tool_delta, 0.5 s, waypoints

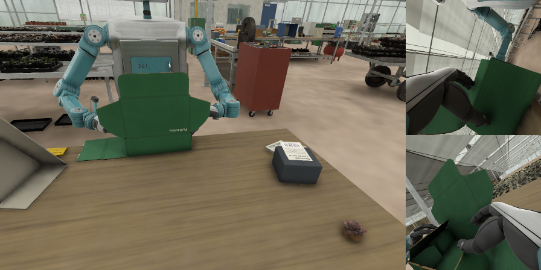R -276 381 722, 96 20 21, 24 -17 -96, 53, tips 23 16 124, 21 84 125, 7 85 125. L -58 378 757, -62 52 -59, 67 74 -5, 78, tips 15 0 125, 21 -93 125, 4 -93 126. Base. Camera 1287, 2 49 87, 100 -3 0

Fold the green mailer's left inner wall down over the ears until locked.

R492498502500500501508t492493500i500500500m498500500 L501502520460509511499t500499499i501500501m500500500 B500500500
